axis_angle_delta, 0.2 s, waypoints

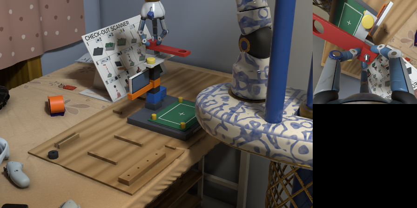R 475 -63 302, -4 1 -100, 100 -4 -4, 31, tips 0 -18 144, 23 11 146, -24 11 146. Base. Camera -429 1369 829, 48 -77 -42, -85 -53 -1

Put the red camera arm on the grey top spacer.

position: 0.0 0.0 0.0; rotation: 0.34 0.94 0.05 0.1; gripper: 3.3; thumb: 0.0 -0.2 0.0; index: 0.2 0.1 0.0; middle: -0.1 0.1 0.0
base: 0.0 0.0 0.0
